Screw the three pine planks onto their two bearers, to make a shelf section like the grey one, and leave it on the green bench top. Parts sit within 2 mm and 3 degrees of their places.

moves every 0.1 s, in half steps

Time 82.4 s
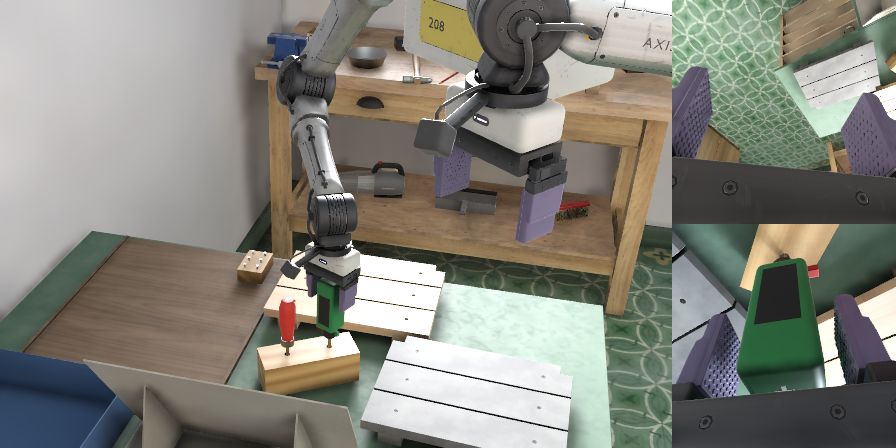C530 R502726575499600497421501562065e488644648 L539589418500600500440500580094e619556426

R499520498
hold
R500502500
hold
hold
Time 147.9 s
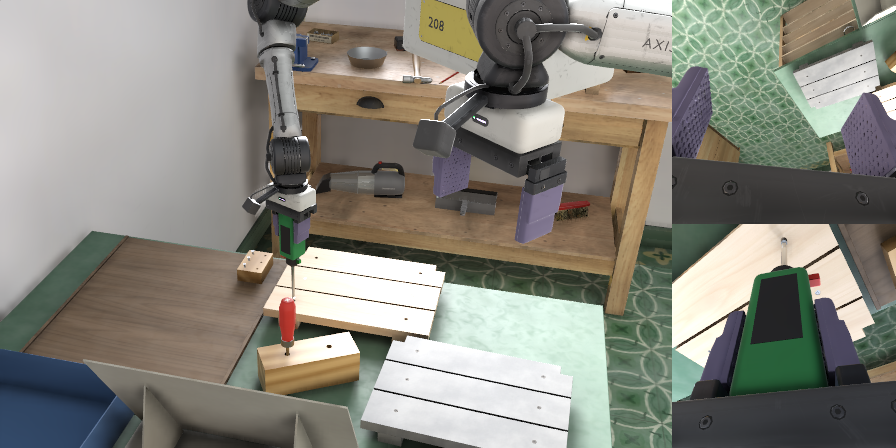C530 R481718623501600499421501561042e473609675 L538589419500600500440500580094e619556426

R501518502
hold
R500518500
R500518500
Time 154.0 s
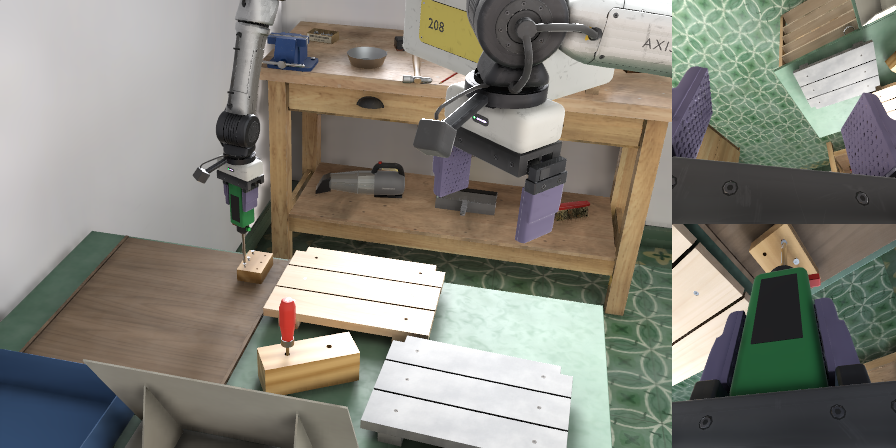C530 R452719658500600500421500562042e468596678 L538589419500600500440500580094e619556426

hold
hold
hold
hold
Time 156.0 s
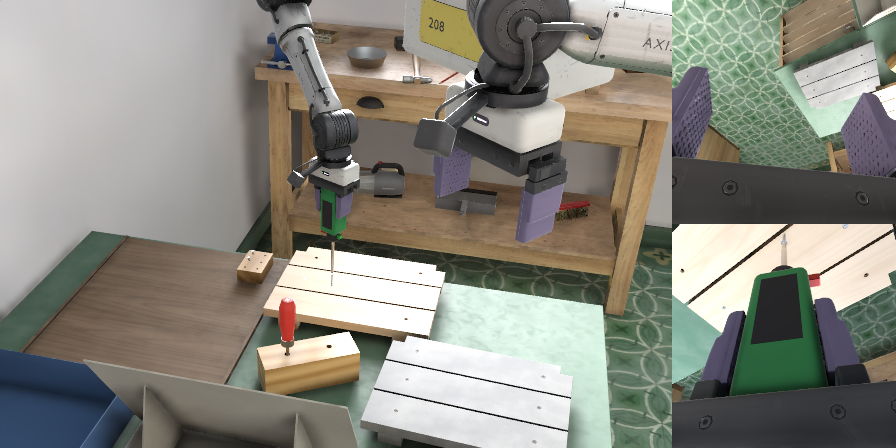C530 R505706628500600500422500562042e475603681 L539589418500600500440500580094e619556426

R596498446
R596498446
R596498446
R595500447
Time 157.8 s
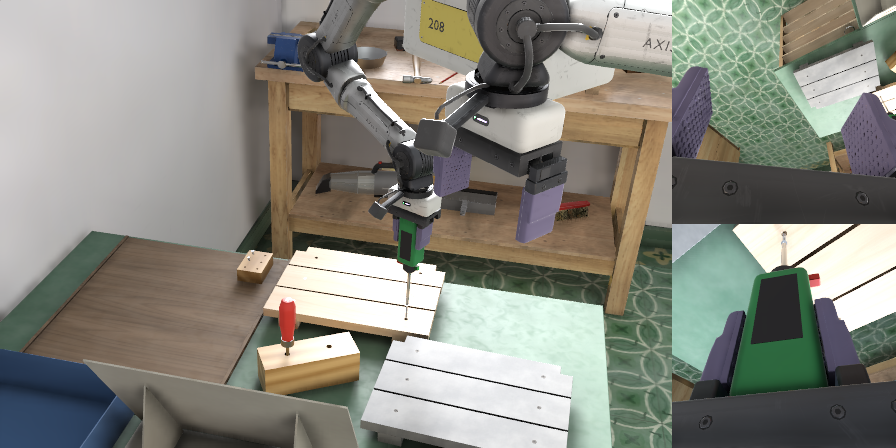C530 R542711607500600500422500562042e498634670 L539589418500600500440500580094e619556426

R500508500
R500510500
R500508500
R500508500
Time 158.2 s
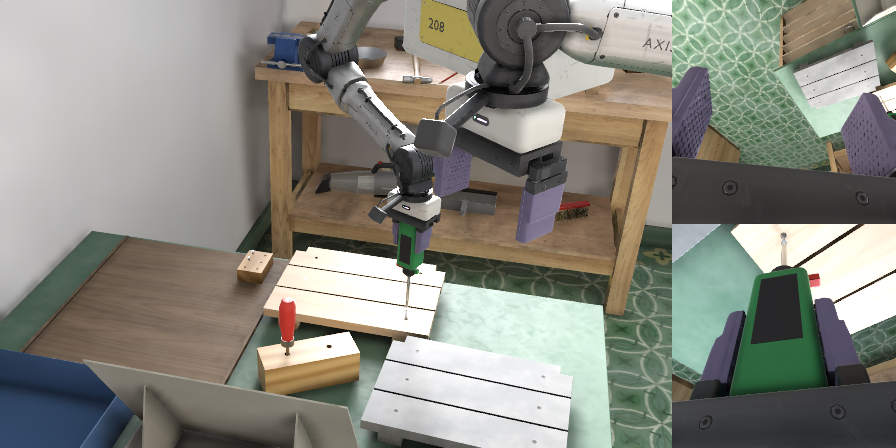C530 R542713608500600500422500562042e499635669 L539589418500600500440500580094e619556426

R500510500
R500508500
R500506500
R500508500
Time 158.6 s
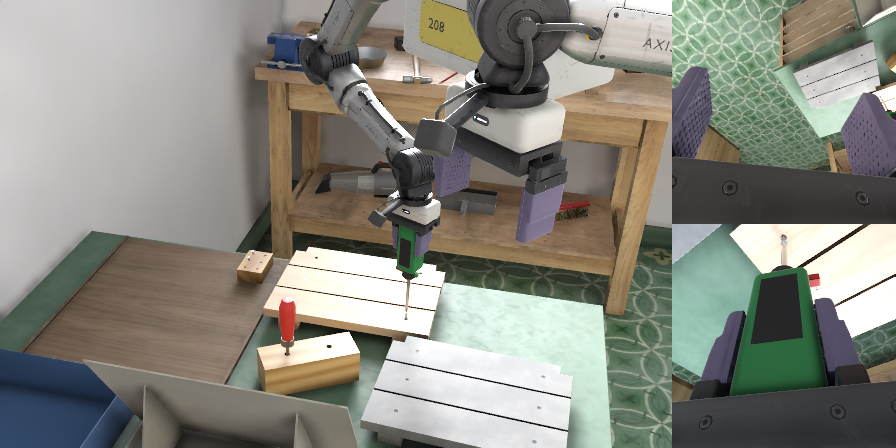C530 R542715608500600500422500562042e499636669 L539589418500600500440500580094e619556426

R501508502
R500508500
R500508500
hold
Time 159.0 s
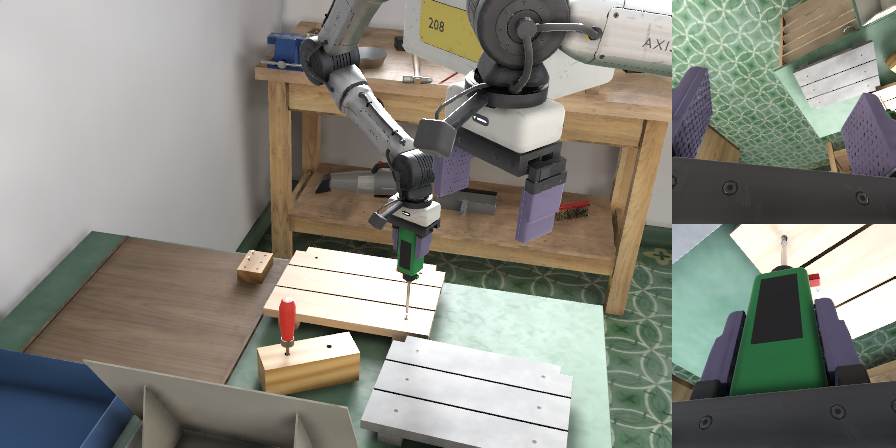C530 R542716608500600500422500562042e500636668 L538589419500600500440500580094e619556426

hold
hold
hold
hold
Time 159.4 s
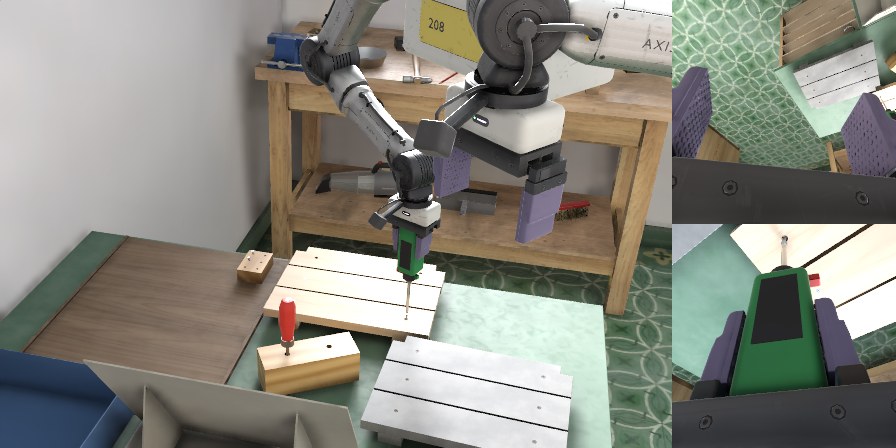C530 R542716607500600500421500562042e500636668 L538589419500600500440500580094e619556426

hold
hold
hold
hold
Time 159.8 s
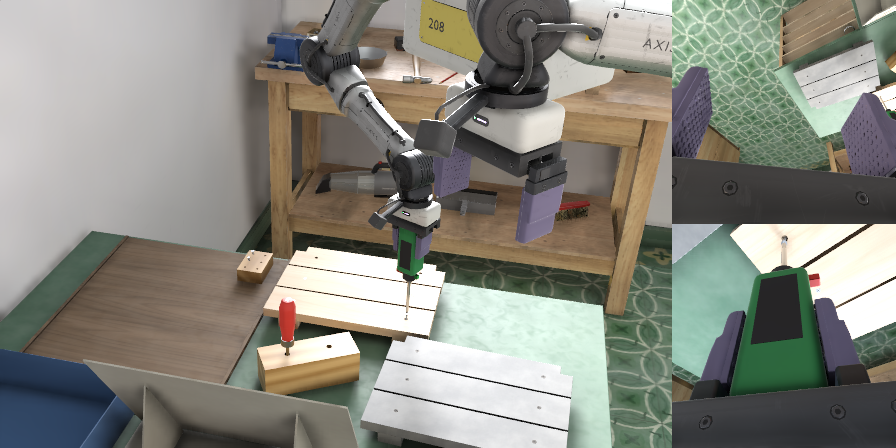C530 R542716607500600500421500562042e500636668 L538589418500600500440500580094e619556426

R498502501
R498498501
R500496500
R499496498
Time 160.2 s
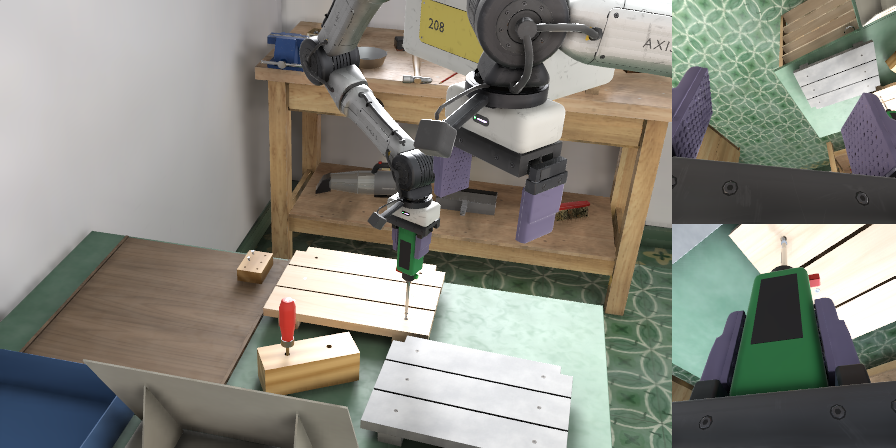C530 R542716608500600500422500562042e500636668 L539589418500600500440500580094e619556426

R499500498
R497504499
hold
hold
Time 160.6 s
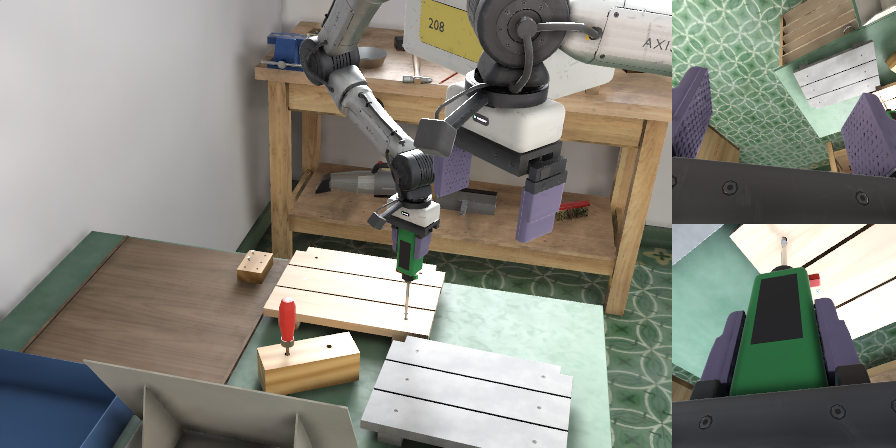C530 R542716607500600500422500562042e500636668 L538589418500600500440500580094e619556426

R500500500
R500496500
R501496502
R503496503
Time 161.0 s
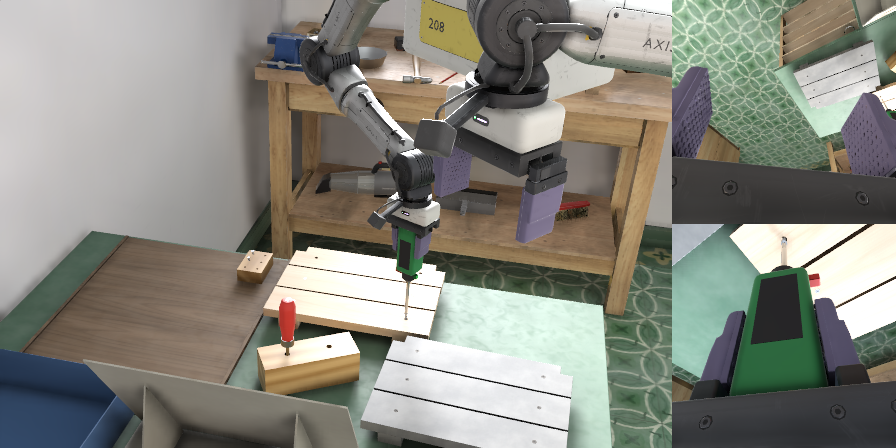C530 R542716607500600500422500562042e500636668 L539589418500600500440500580094e619556426

R503502503
R503506501
R500506500
hold
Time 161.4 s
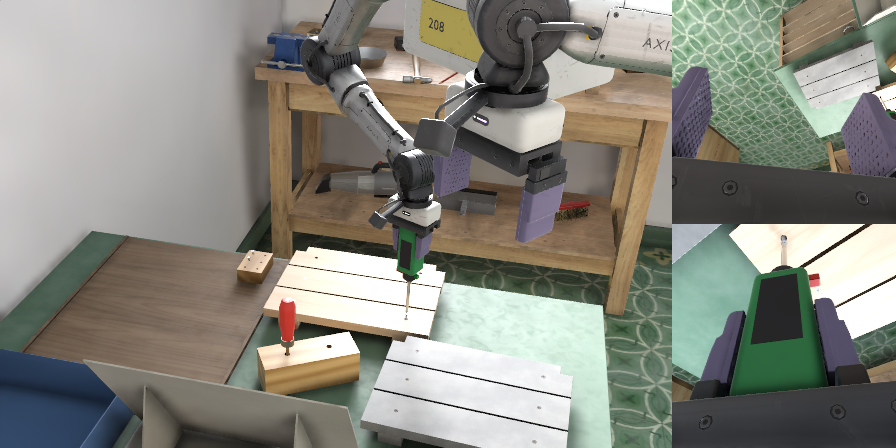C530 R543716608500600500422500562042e500636668 L538589418500600500440500580094e619556426

hold
hold
hold
hold
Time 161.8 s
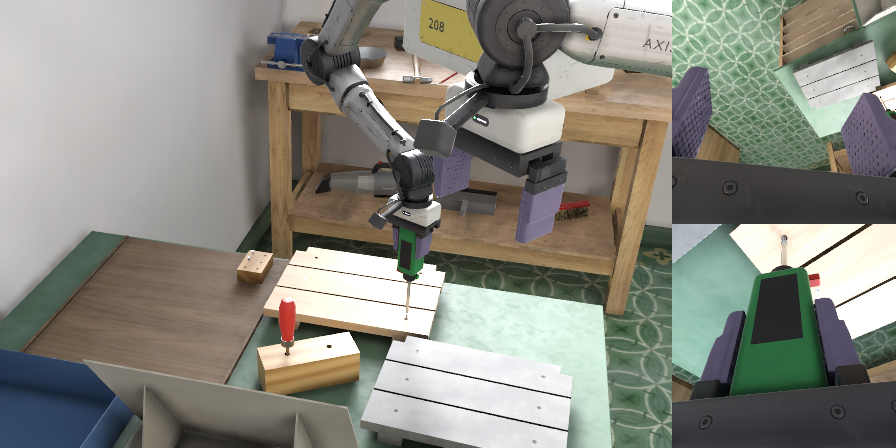C530 R543716608500600500421500562042e500636668 L538589418500600500440500580094e619556426

hold
hold
hold
R498502501
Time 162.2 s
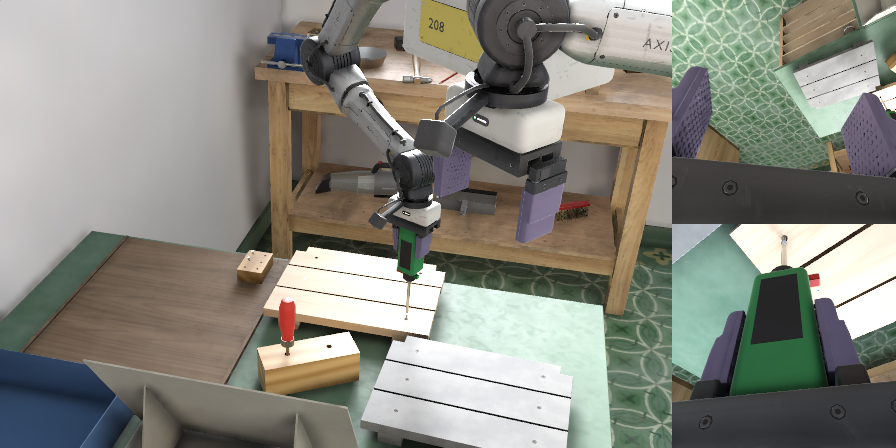C530 R543716608500600500421500562042e500636668 L539589418500600500440500580094e619556426

R500498500
R503496503
R506496504
R504500505
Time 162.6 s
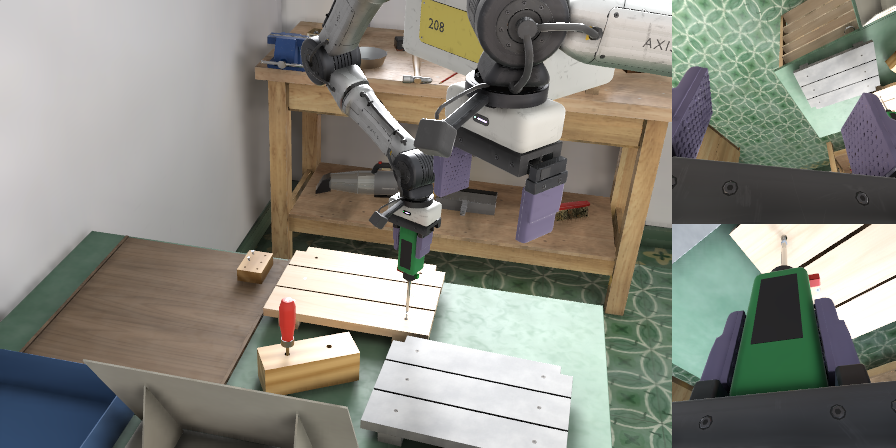C530 R543716608500600499422500562042e500636669 L539589418500600500440500580094e619556426

R502504504
hold
hold
R501500502
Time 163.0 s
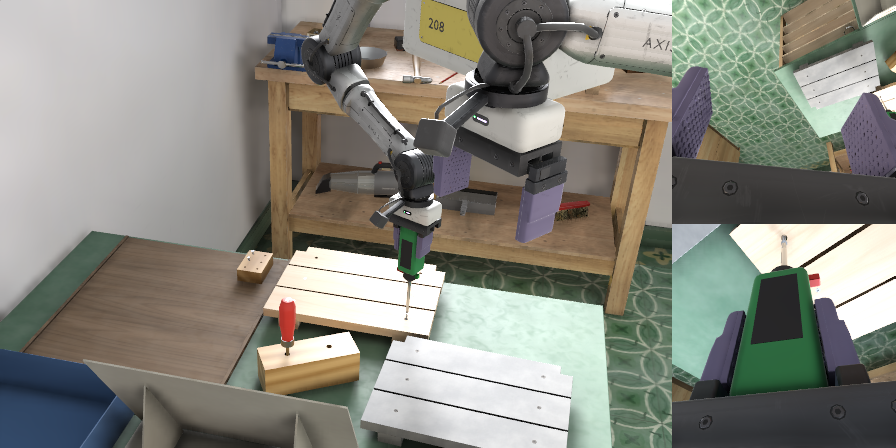C530 R543716608499600499422500562042e500636669 L538589418500600500440500580094e619556426

R501496502e493500494
R500496500
hold
R500502500
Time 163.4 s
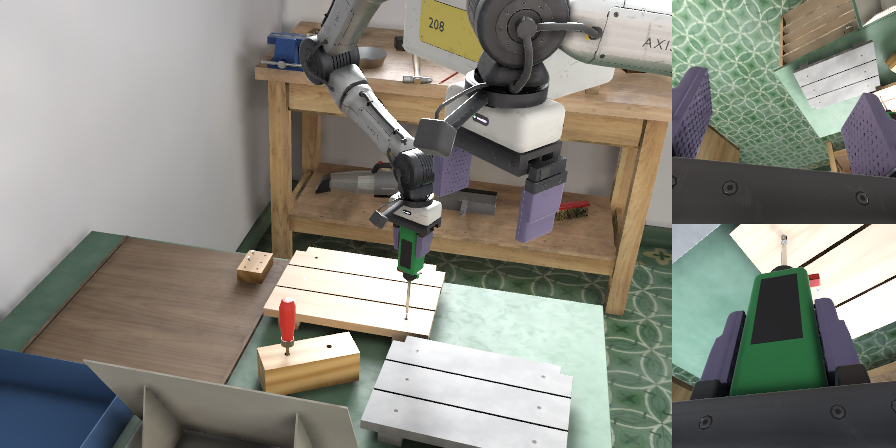C530 R543716608500600499422500562042e499636668 L538589418500600500440500580094e619556426

R500506500
R500506500
hold
hold
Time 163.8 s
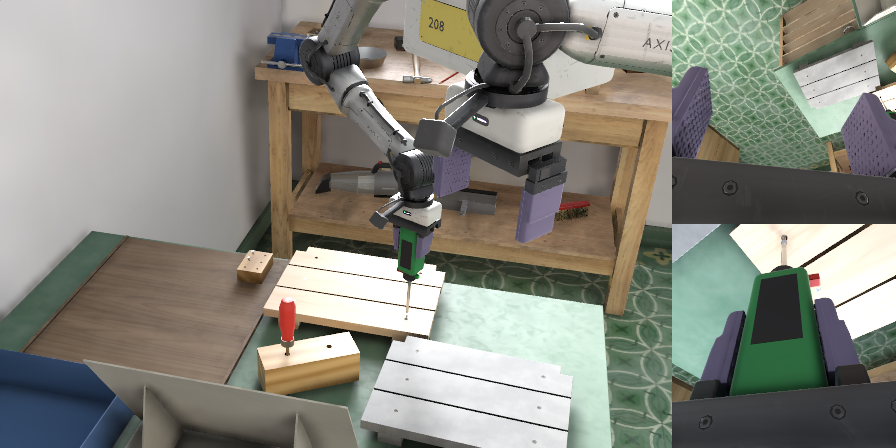C530 R543716608500600500421500562042e500636668 L538589418500600500440500580094e619556426

R498508501
hold
hold
hold
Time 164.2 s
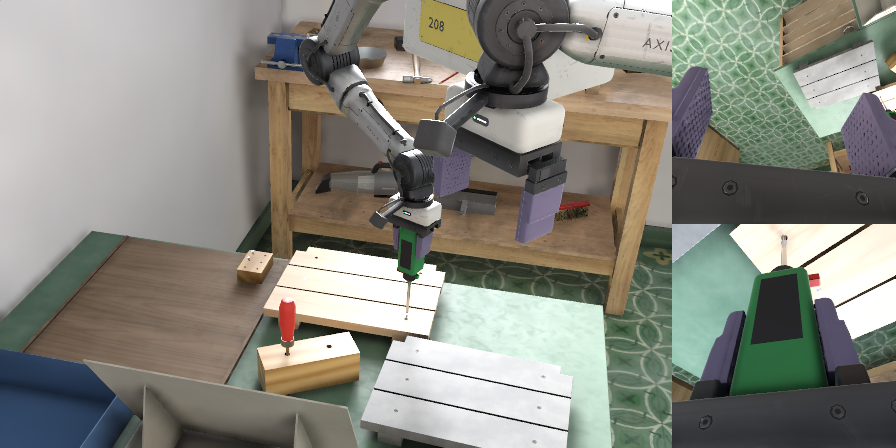C530 R543716608500600500421500562042e500636668 L538589418500600500440500580094e619556426

hold
R500502500
R500498500
R501496497
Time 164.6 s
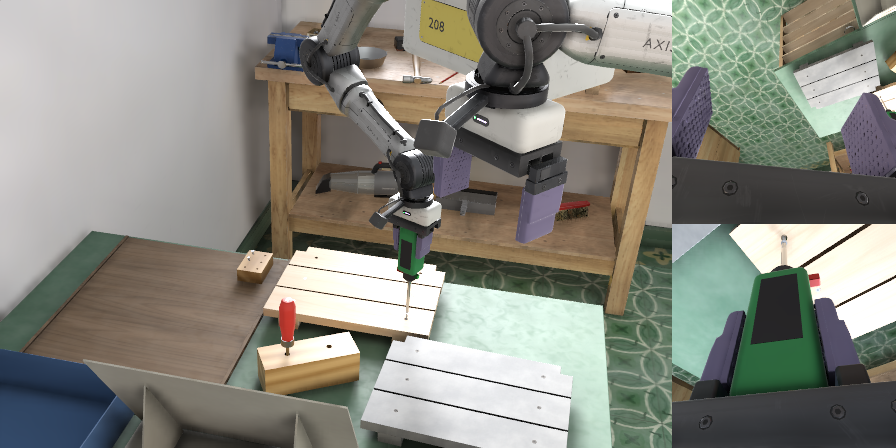C530 R543716608500600500422500562042e500636668 L539589418500600500440500580094e619556426

R503496497
R503500497
R501504497
hold
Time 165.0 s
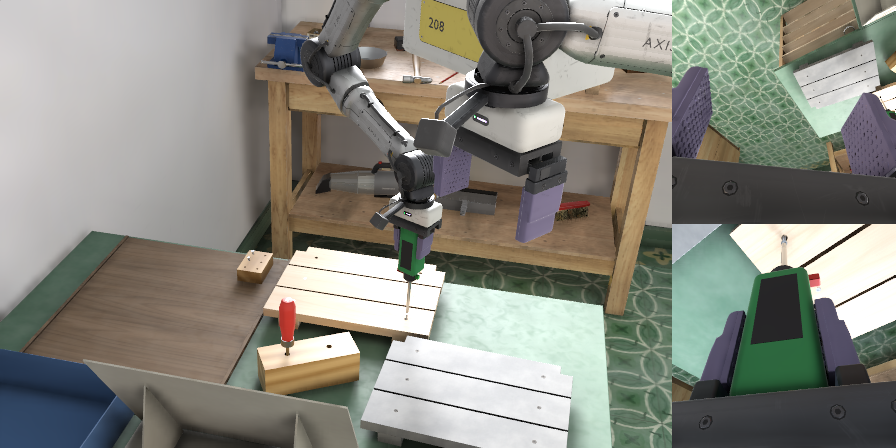C530 R543716607499600501422499562042e500636668 L538589418500600500440500580094e619556426

hold
R500500500
R500496500
R500496500
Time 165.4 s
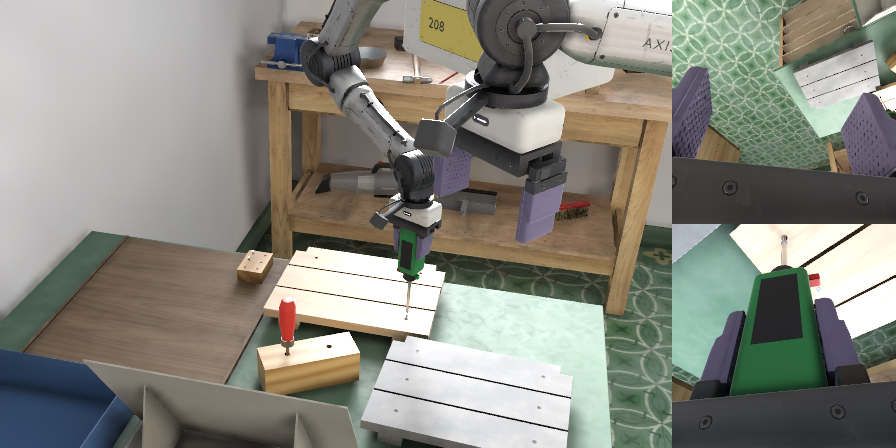C530 R543716607500600500422500562042e500636668 L538589418500600500440500580094e619556426

R499496503
R499500503
R498506501
R500506500
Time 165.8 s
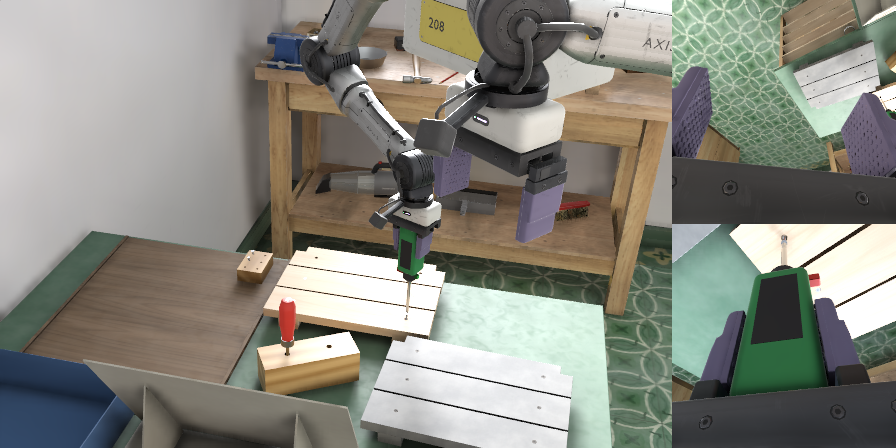C530 R543716608500600500422500562042e500636668 L538589418500600500440500580094e619556426

R500506500
hold
hold
hold
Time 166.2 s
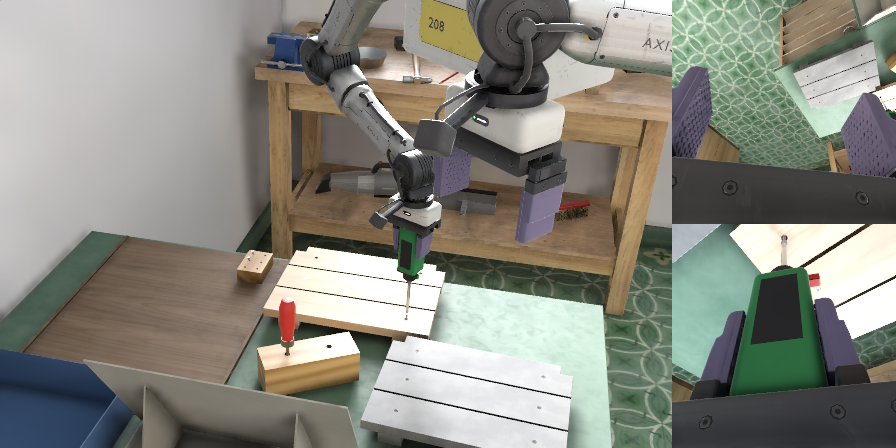C530 R543716608500600500422500562042e500636668 L538589419500600500440500580094e619556426

hold
hold
hold
hold
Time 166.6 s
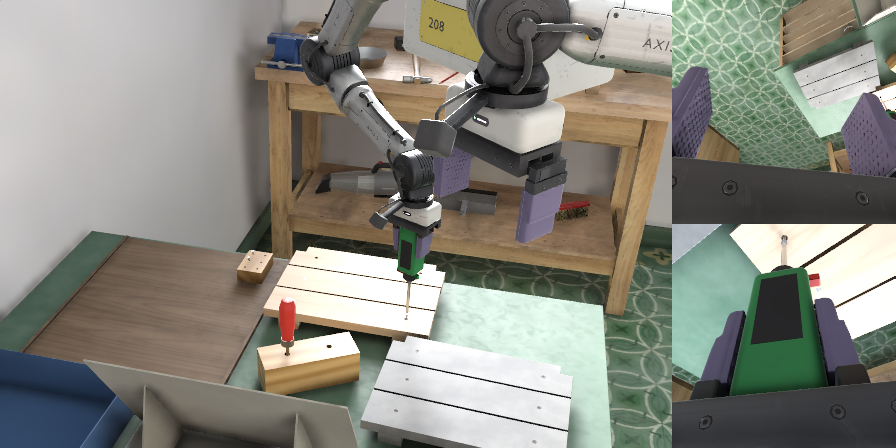C530 R543716608500600500422500562042e500636668 L538589418500600500440500580094e619556426

hold
R500502500
R498498501
R497496503
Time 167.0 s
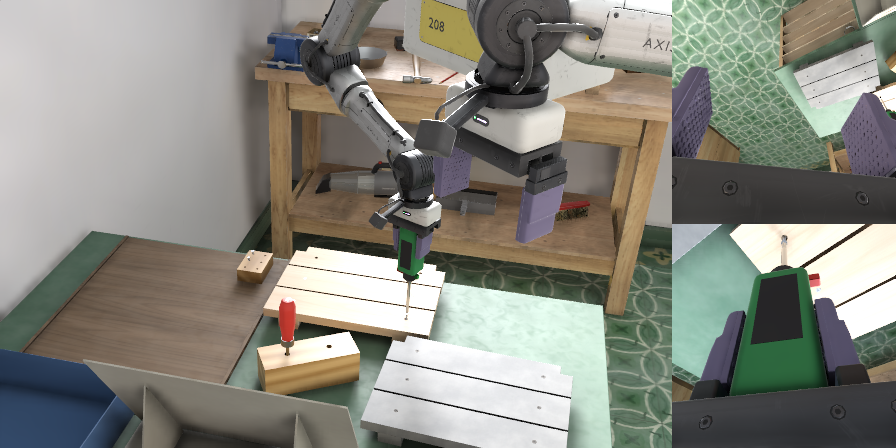C530 R543716608500600500422500562042e500636668 L539589418500600500440500580094e619556426

R496496506
R498500505
R499504503
hold
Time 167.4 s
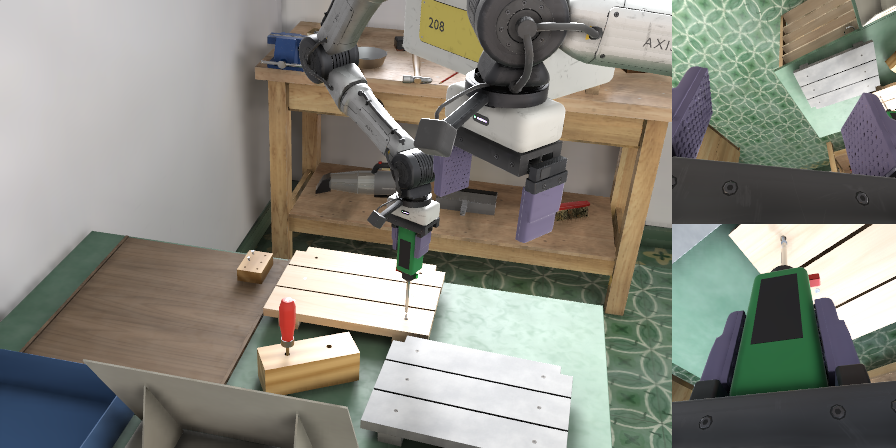C530 R542716608500600499422501562042e499635669 L539589418500600500440500580094e619556426

hold
R499500503
R501496502
R500494500
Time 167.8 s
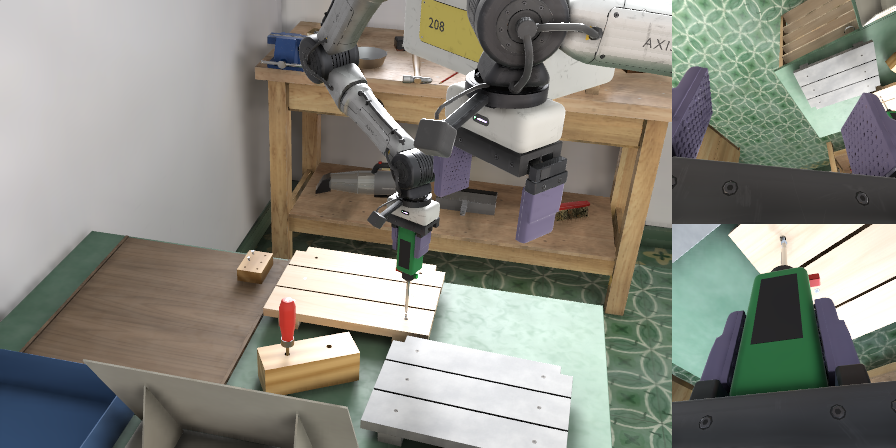C530 R542716608500600499422501562042e499635669 L539589418500600500440500580094e619556426

R502496499
R502502499
R502506499
R500506500502500499500
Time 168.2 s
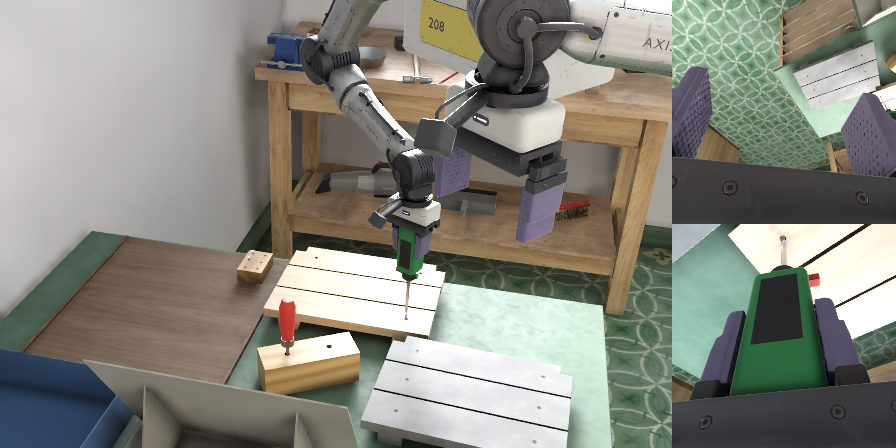C530 R542716608500600500422500562042e500636668 L538589418500600500440500580094e619556426

R500506500
hold
hold
hold
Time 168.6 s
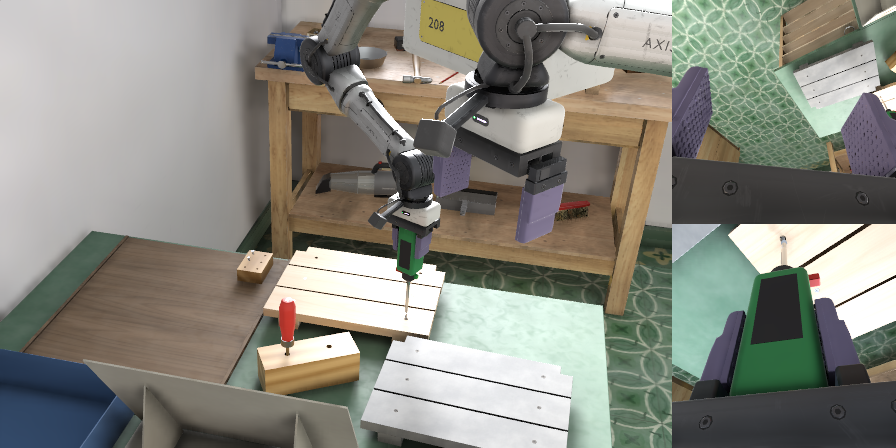C530 R542716608500600500422500562042e500636668 L538589418500600500440500580094e619556426

hold
hold
hold
hold
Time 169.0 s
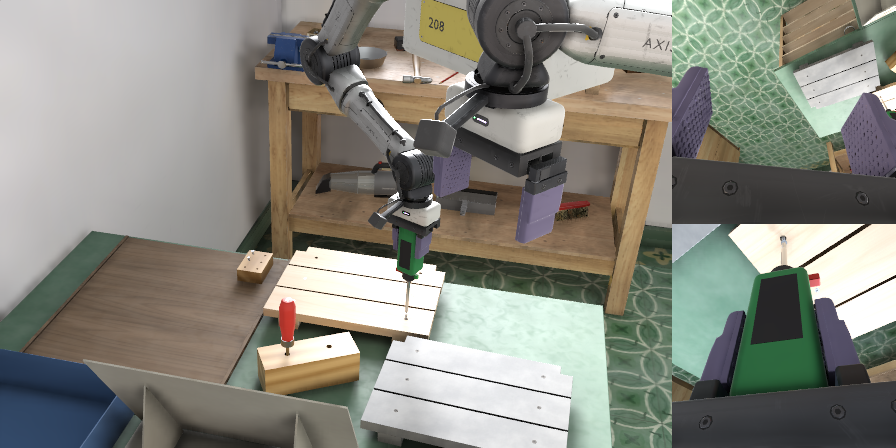C530 R542716608500600500422500562042e500636668 L538589418500600500440500580094e619556426

hold
R501502502
R500498500
R501496497
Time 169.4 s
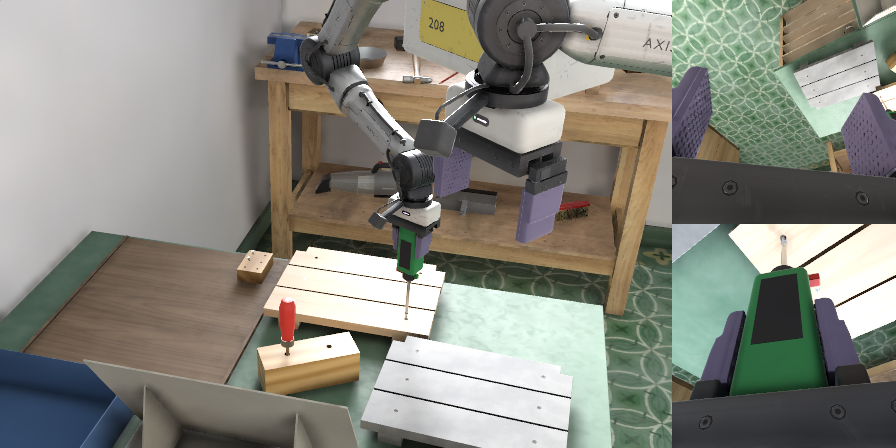C530 R542716608500600500422500562042e500636668 L539589418500600500440500580094e619556426

R501496493
R499500494
R498504496
hold
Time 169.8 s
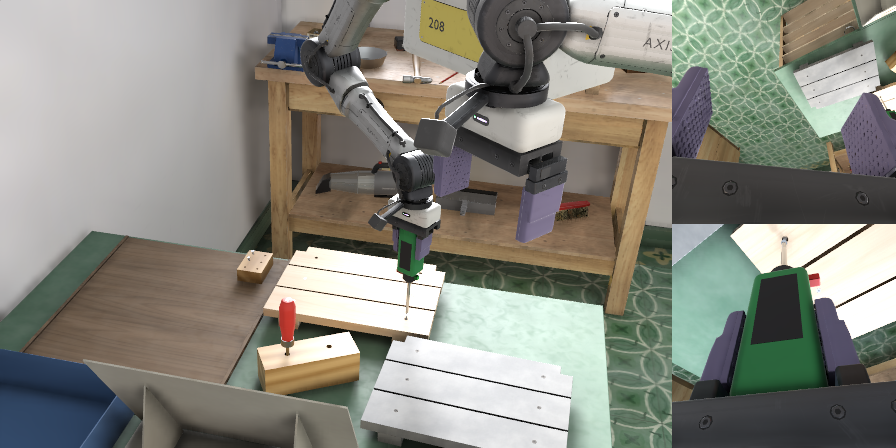C530 R542716607500600501422500562042e500636668 L538589418500600500440500580094e619556426

hold
R500498500
R500494500
R501494502
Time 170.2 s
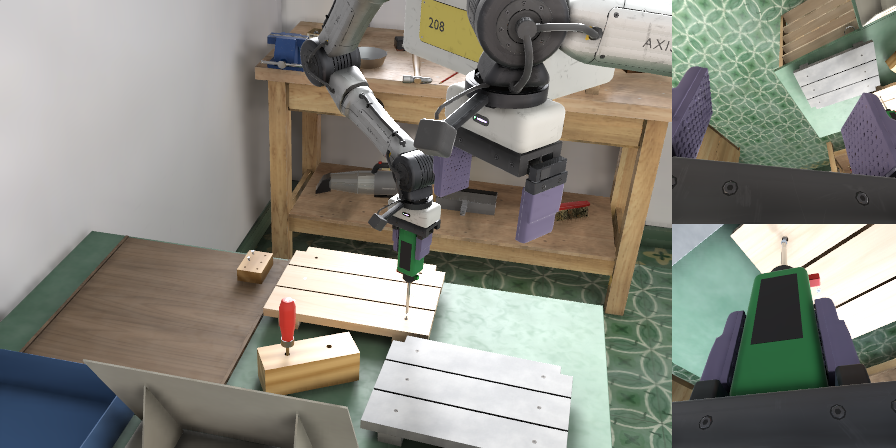C530 R542716607500600501422500562042e500636668 L539589418500600500440500580094e619556426

R500496504
R500502504
R499506503
R500506500
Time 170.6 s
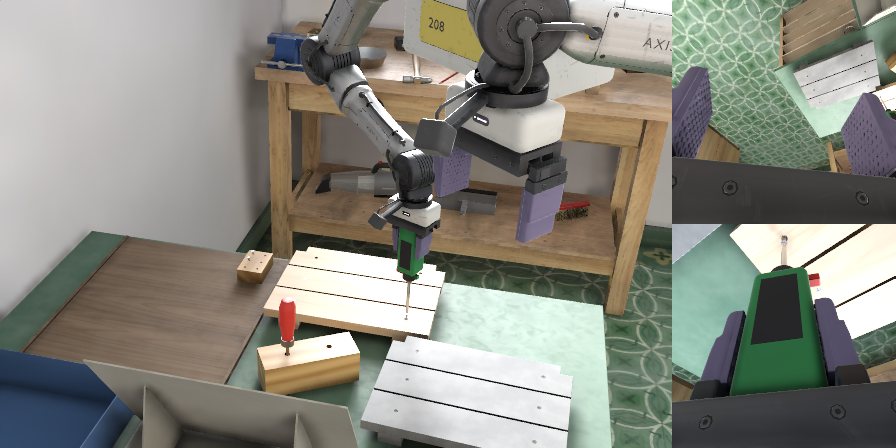C530 R542716607500600500422500562042e500636668 L539589418500600500440500580094e619556426

R501506502
hold
hold
hold
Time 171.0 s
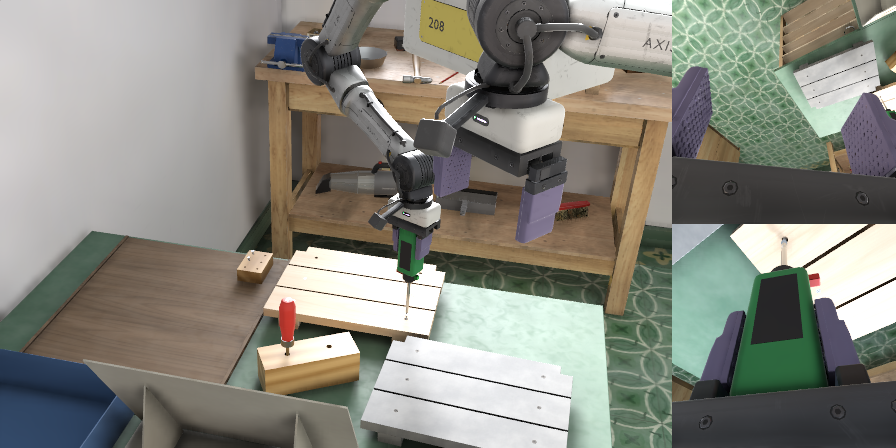C530 R542717607500600500422500562042e500636668 L538589418500600500440500580094e619556426

hold
hold
hold
hold
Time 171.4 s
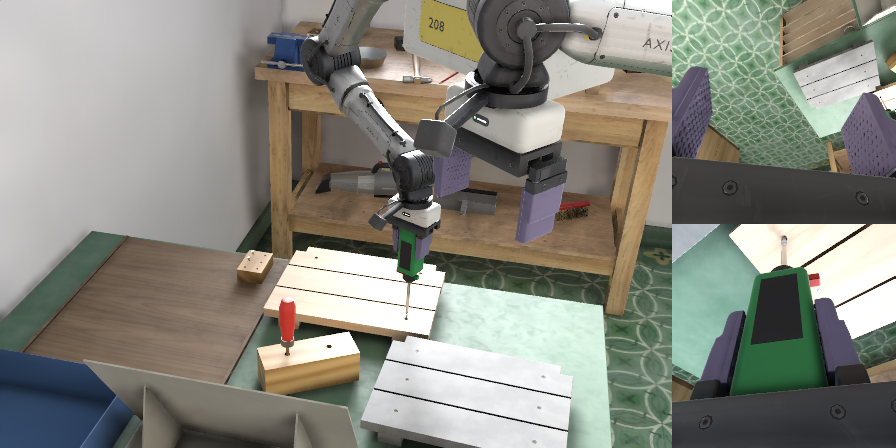C530 R543717608500600500421500562042e500636668 L539589418500600500440500580094e619556426

hold
hold
R500510500
R500514500e497504493
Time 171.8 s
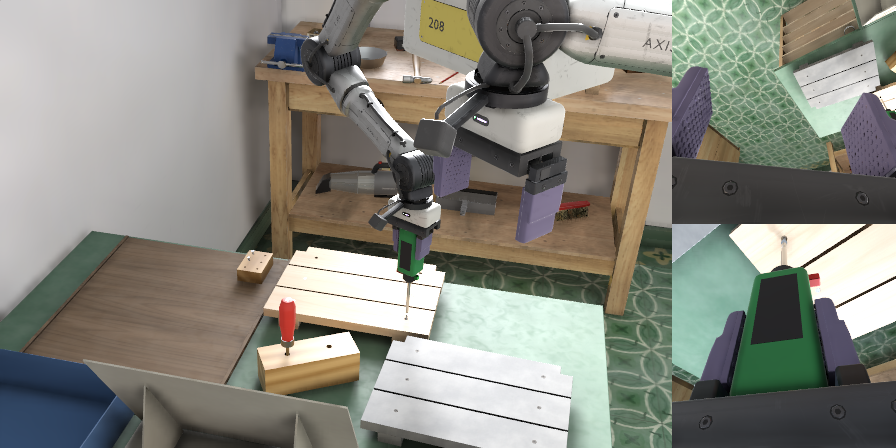C530 R543717608500600500421500562042e500636668 L538589418500600500440500580094e619556426

R499516503
hold
R499518503
hold
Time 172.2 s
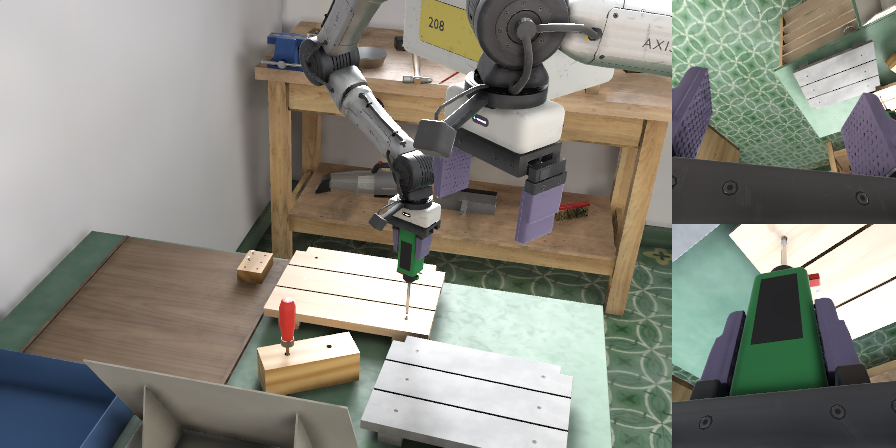C530 R543717608500600500421500562042e500636668 L538589419500600500440500580094e619556426

R500518500
R500518500
hold
R498518501
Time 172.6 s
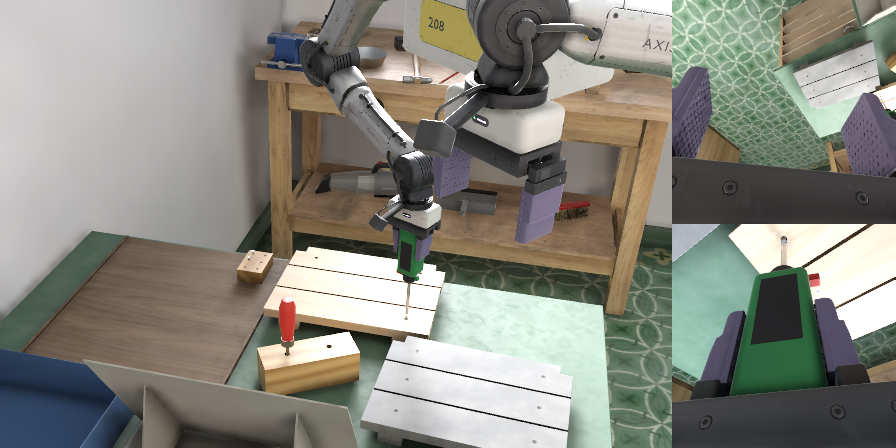C530 R543717608500600500421500562042e500636668 L538589419500600500440500580094e619556426

R498518501
hold
R501518502
R501518502
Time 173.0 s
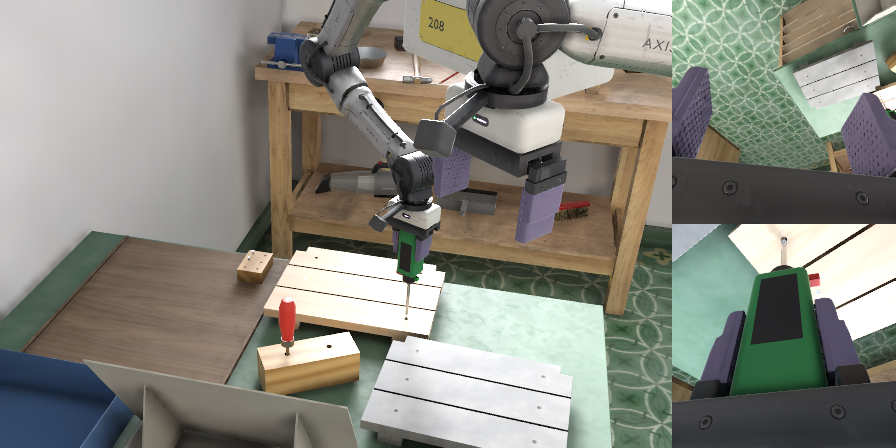C530 R543718608500600500421500562042e500636667 L538589419500600500440500580094e619556426

R500518500
hold
R498518501
hold
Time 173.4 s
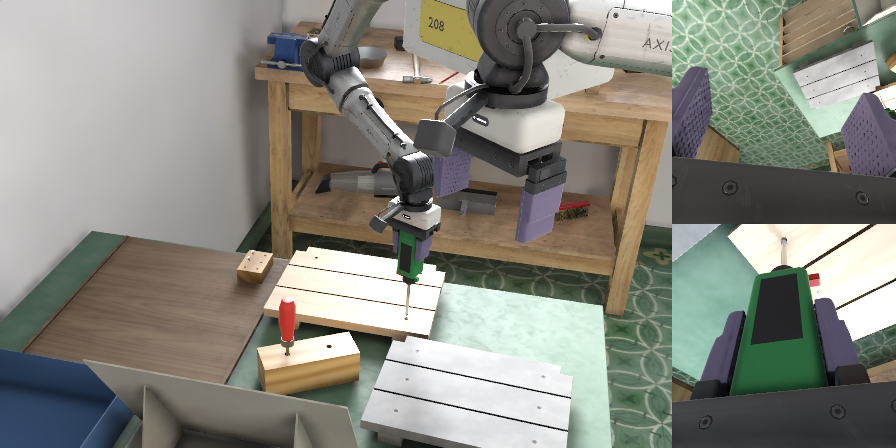C530 R543718608500600500421500561042e500637667 L538589419500600500440500580094e619556426

R500518500
R500518500
hold
hold
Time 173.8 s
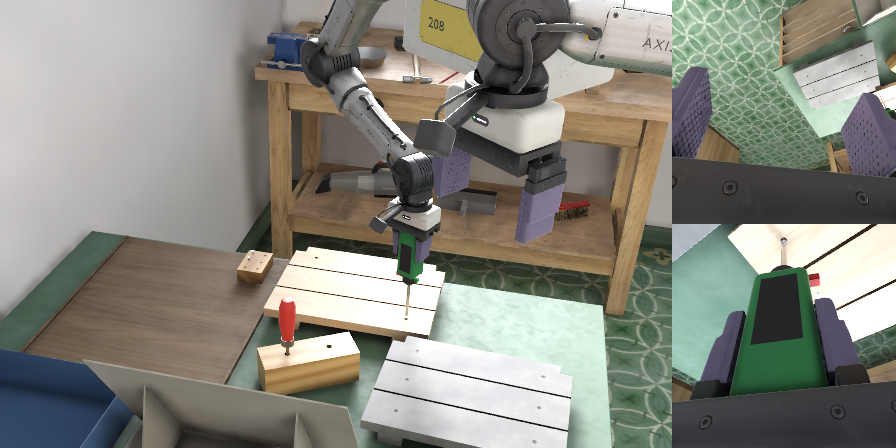C530 R543718608500600500421500561042e500637667 L538589419500600500440500580094e619556426

R500518500
hold
R500518500
hold
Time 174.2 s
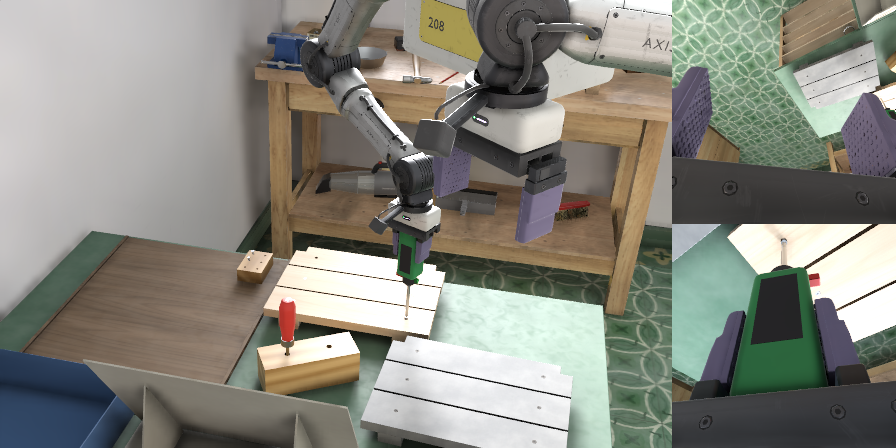C530 R543719608500600500421500561042e500637667 L538589419500600500440500580094e619556426

hold
R500518500
hold
hold
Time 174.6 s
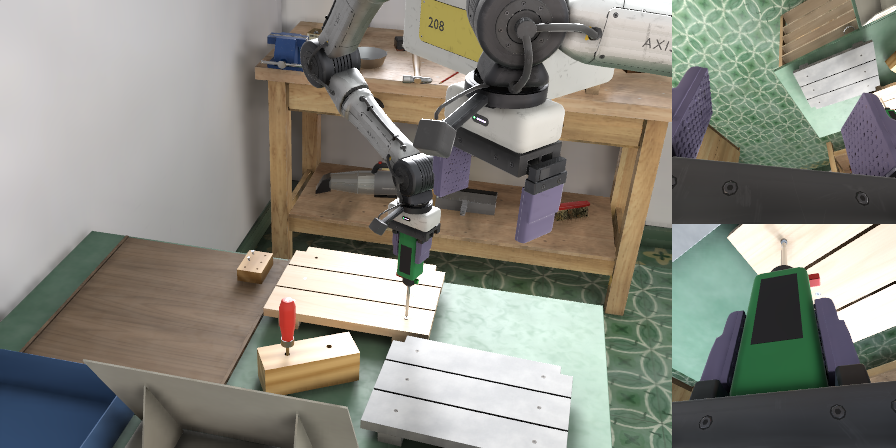C530 R543719608500600500421500561042e500637667 L538589419500600500440500580094e619556426

R498518501
hold
R501518502
R501518502
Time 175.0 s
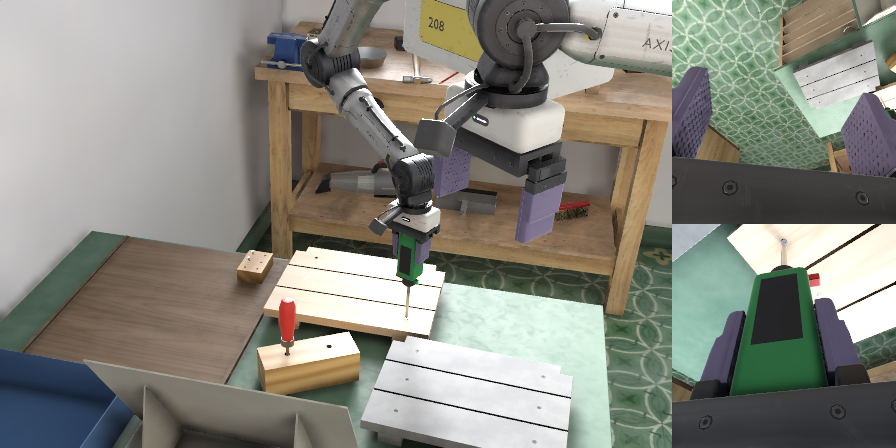C530 R543720608500600500421500561042e500637667 L538589419500600500440500580094e619556426

hold
R500518500
hold
hold
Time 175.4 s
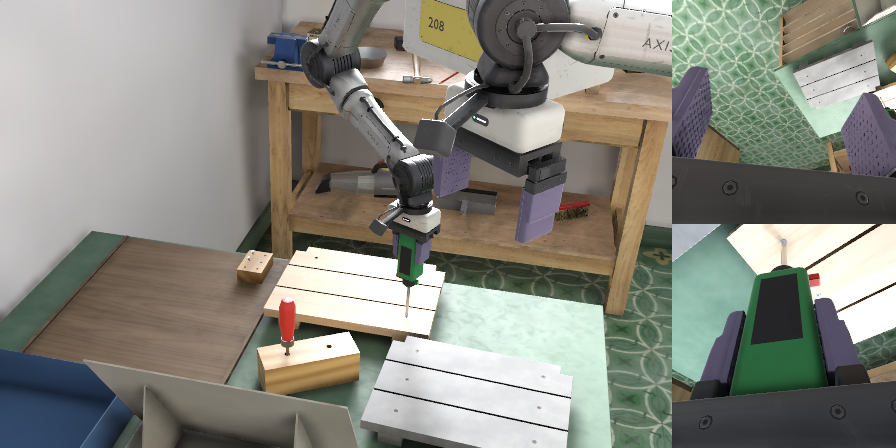C530 R543720608500600500421500561042e500637667 L538589419500600500440500580094e619556426

hold
hold
hold
hold
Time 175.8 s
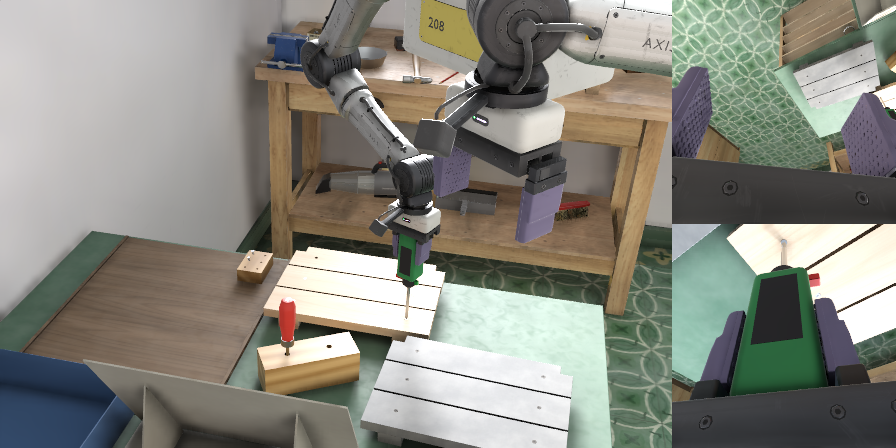C530 R543720608500600500421500561042e500637667 L538589419500600500440500580094e619556426

R500492500
R496466502
R485448511
R466448522
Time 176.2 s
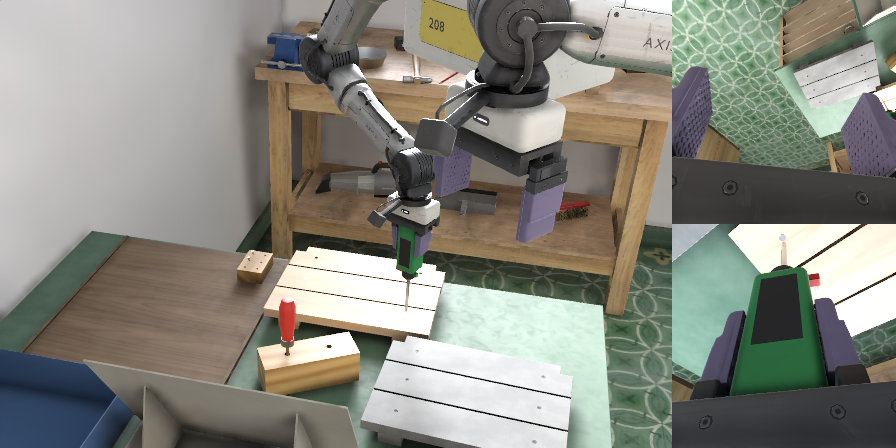C530 R541714609500600500422500562042e498634670 L539589418500600500440500580094e619556426

R443468538
R423488549e441438530
R413498556e437432527
R412500557e446430525
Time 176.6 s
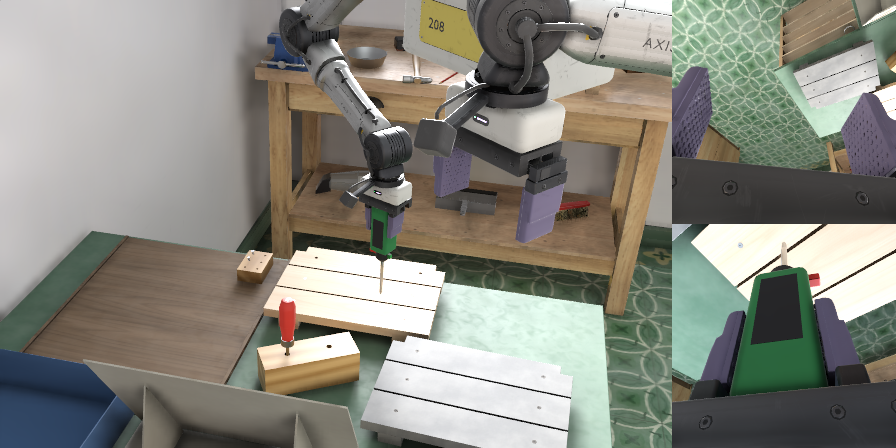C530 R526710618500600500422500562042e487621676 L539589418500600500440500580094e619556426

R412502557e453430522
R412500557e460432519
R412500557e463434515
R412500558e468438513
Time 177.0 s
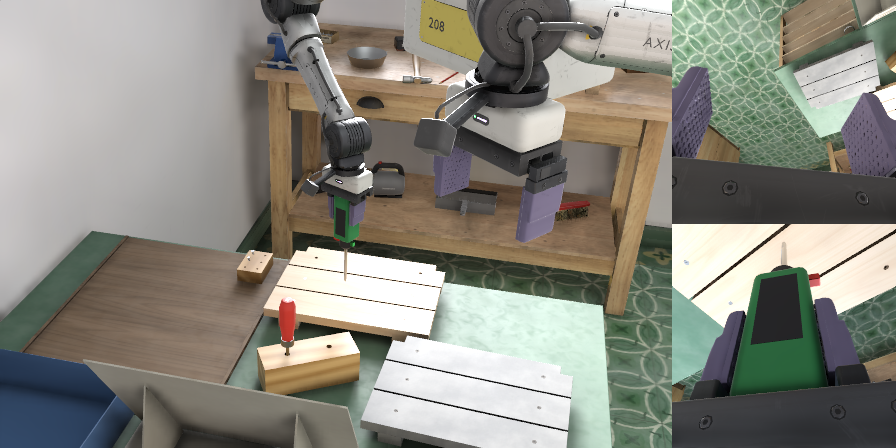C530 R507710631501600500422500562042e478607680 L539589418500600500440500580094e619556426

R413500556e471442509
R413500556
R412500557
R412500558
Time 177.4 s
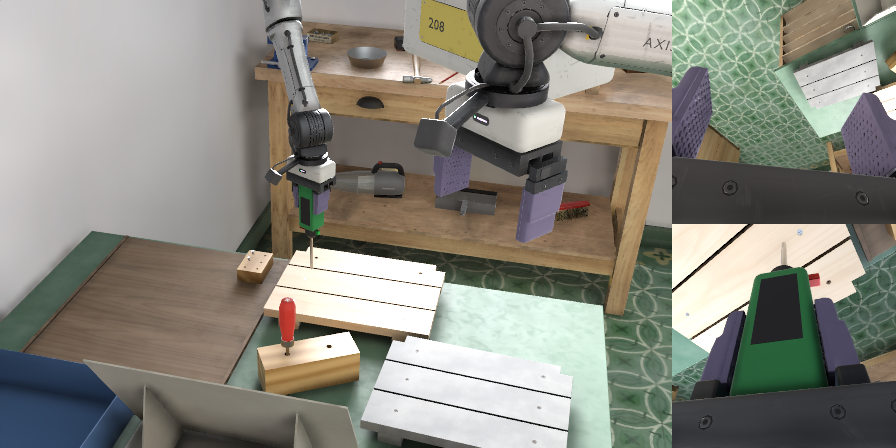C530 R489711643501600500422500562042e472595682 L539589418500600500440500580094e619556426

R412498557
R413498556
R413500556
R413500556
